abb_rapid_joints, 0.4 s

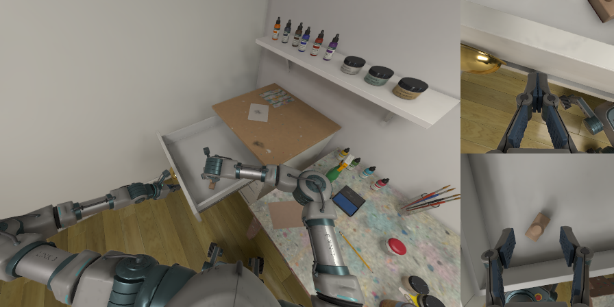R joints 102 -5 -95 88 74 -71 60, 475 207 128, 33 26 -91, 61 -79 0, 59. L joints 37 102 -61 130 66 -20 16, 401 378 39, 56 -32 -76, -47 -88 1, 0. Torso joints 260. Head 14 53. Camera 134 25 794, 58 15 -80, 25 -97 0
T_ROB_R: MoveAbsJ [102.3,-5.3,-94.9,87.8,74.1,-70.9,59.8], vmax, fine, tool0;
T_ROB_R: g_MoveTo 58.7;
T_ROB_L: MoveAbsJ [36.6,102.1,-60.9,130.5,66.4,-20.4,15.8], vmax, fine, tool0;
T_ROB_L: g_MoveTo 0.0;
Set_torso [259.6];
Set_head [14.4,52.7];

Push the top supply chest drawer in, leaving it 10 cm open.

T_ROB_R: MoveAbsJ [106.7,6.3,-90.8,107.3,76.8,-76.3,66.5], vmax, fine, tool0;
T_ROB_R: g_MoveTo 76.5;
T_ROB_L: MoveAbsJ [39.5,90.5,-56.0,129.1,60.3,-32.8,22.5], vmax, fine, tool0;
